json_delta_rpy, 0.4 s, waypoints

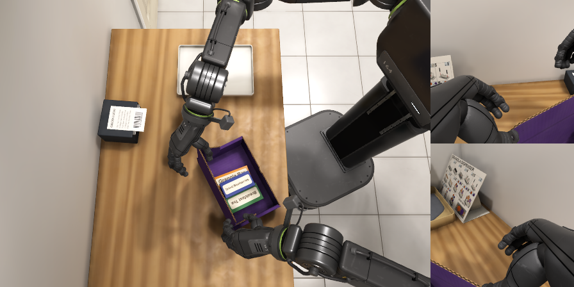R 640 -47 320, -9 50 -86, 100 6 -7, 50, tips 13 8 105, 18 71 105, 3 71 105, -10 71 102, -23 73 92. L 611 105 316, -2 -50 -87, -100 4 0, 26, tips 13 -20 104, 18 -59 105, 3 -59 105, -11 -59 102, -23 -61 92. Base. Camera 666 109 1056, -11 -24 -96, -90 43 0

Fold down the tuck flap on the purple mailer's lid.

{"right": {"position": {"x": 0.3, "y": -1.3, "z": -0.3}, "rotation": {"roll": 0.1, "pitch": -0.1, "yaw": -0.1}, "index": {"index_x": 0.0, "index_y": 0.2, "index_z": 0.0}, "middle": {"middle_x": 0.0, "middle_y": 0.5, "middle_z": 0.0}, "ring": {"ring_x": 0.0, "ring_y": 0.2, "ring_z": 0.0}, "little": {"little_x": 0.3, "little_y": -0.9, "little_z": 0.1}}, "left": {"position": {"x": 0.0, "y": -2.4, "z": -0.7}, "rotation": {"roll": 0.1, "pitch": 0.1, "yaw": 0.0}, "thumb": {"thumb_x": 0.1, "thumb_y": 0.1, "thumb_z": 0.0}, "index": {"index_x": 0.0, "index_y": 0.4, "index_z": 0.7}, "middle": {"middle_x": 0.0, "middle_y": -0.5, "middle_z": -0.1}, "ring": {"ring_x": -0.2, "ring_y": -0.6, "ring_z": 0.0}, "little": {"little_x": 0.0, "little_y": 0.2, "little_z": 0.0}}, "base": {"forward": 0.1, "left": 0.1, "turn_left": 0.0}}
